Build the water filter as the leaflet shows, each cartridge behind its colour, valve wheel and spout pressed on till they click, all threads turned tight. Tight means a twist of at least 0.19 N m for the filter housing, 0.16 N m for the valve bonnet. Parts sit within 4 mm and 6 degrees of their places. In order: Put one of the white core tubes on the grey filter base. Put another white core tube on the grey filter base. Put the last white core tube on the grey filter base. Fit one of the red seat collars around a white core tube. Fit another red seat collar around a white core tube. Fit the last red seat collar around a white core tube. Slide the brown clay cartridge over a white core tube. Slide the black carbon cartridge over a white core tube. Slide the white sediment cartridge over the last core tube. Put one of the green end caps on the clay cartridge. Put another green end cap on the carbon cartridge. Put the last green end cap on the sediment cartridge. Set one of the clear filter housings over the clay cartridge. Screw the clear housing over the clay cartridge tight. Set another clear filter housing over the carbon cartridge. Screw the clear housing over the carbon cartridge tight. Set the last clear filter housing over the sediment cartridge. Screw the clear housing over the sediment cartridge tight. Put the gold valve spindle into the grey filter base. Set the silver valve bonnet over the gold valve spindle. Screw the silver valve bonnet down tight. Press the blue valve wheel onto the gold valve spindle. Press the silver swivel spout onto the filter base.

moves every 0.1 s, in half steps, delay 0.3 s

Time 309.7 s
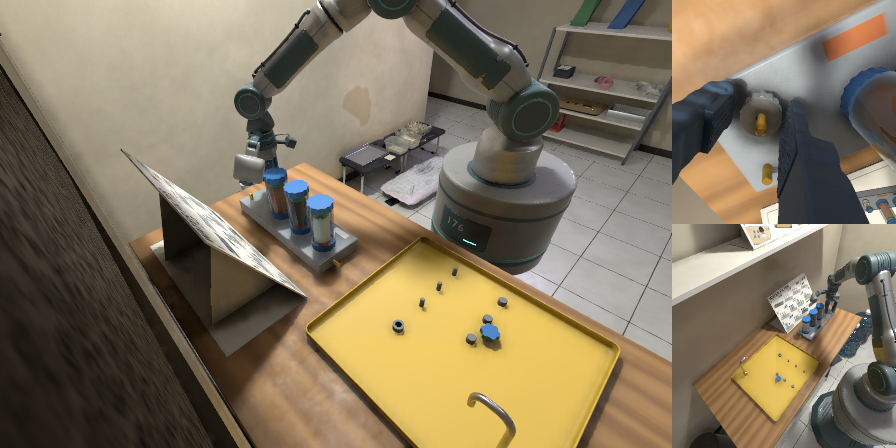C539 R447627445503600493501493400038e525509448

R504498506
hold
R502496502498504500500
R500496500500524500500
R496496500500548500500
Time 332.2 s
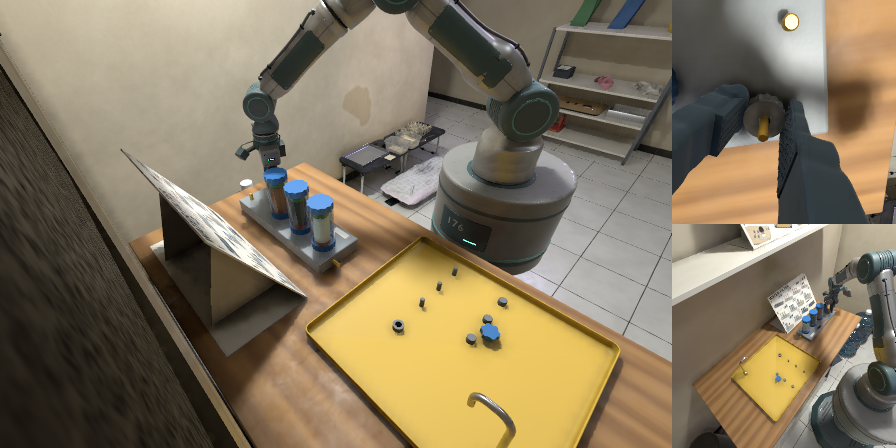C539 R446629453495600505469493595029e526507449

R493498497500424500500
R491498491500402500500
R492496484499392502500
R495496483499390501500
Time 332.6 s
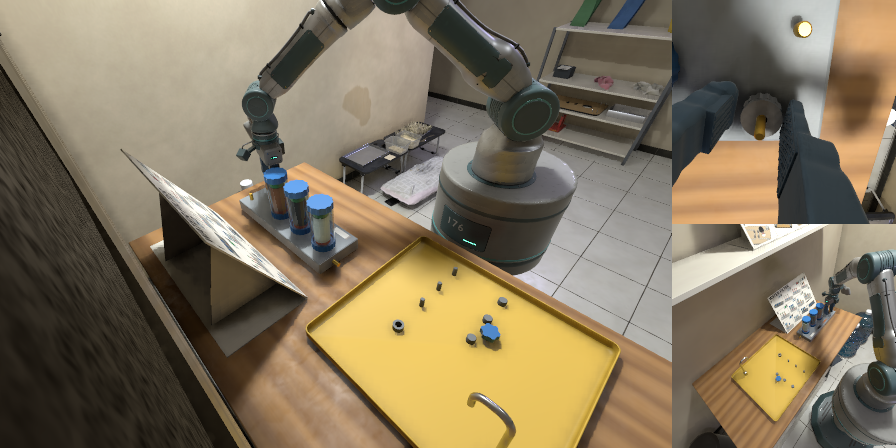C539 R444629453494600504440493580037e526508449

R498496482498388501500
R502496482498388501500
R506498483498390500500
R509498484498390500500
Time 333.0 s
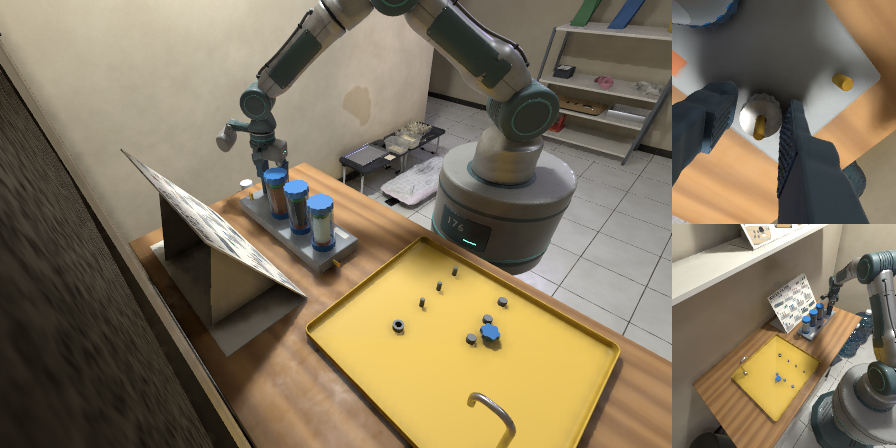C539 R443628450493600498401493514037e526508449

R512498485498390500500
R515496487500388500500
R518496489500388500500
R519496491498394501500
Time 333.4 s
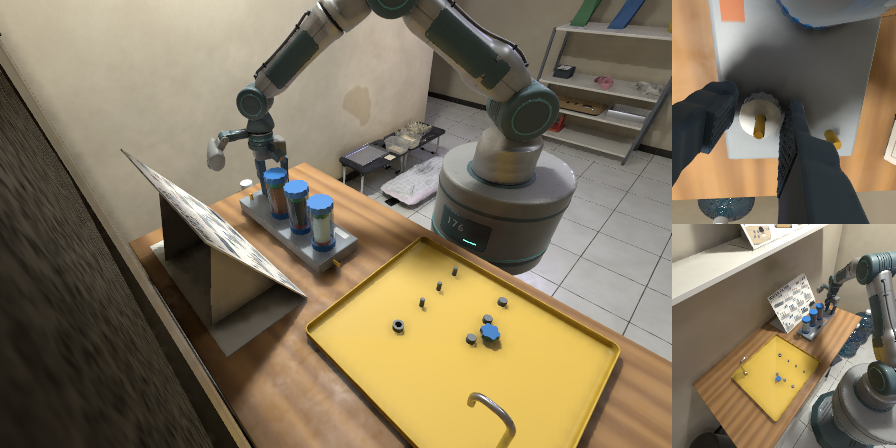C539 R444628446497600493421493438037e525510449

R517498497497412499500
R513498500499434498500
R508498501500464500500
R506496500500488500500
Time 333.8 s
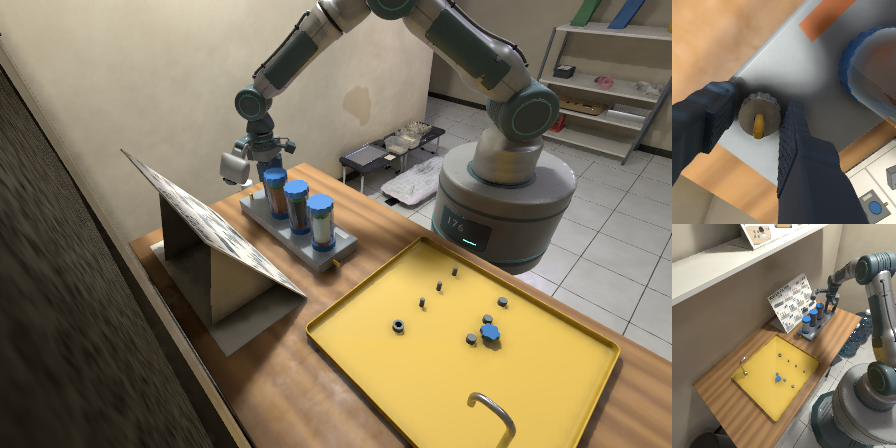C539 R447628445502600492484493402037e525510449

hold
R502496500
R502498500500500500481
R502498502
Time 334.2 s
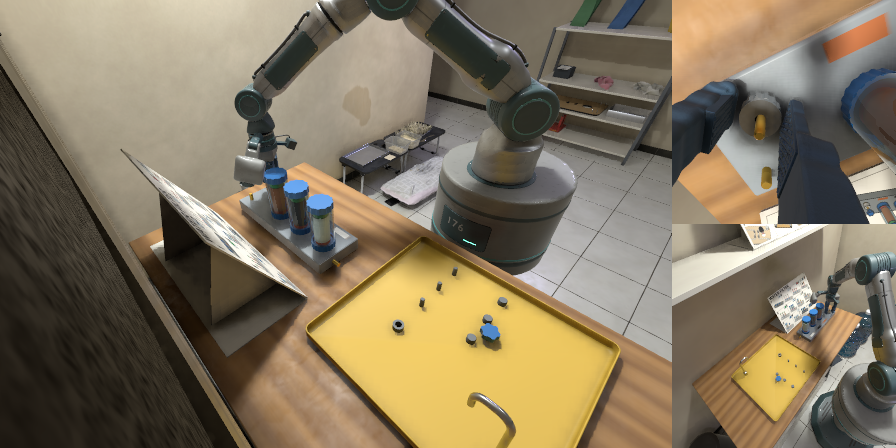C539 R448628445504600493500493400037e525510449

R502498506
hold
R502496500500504500500
R500496500500524500500
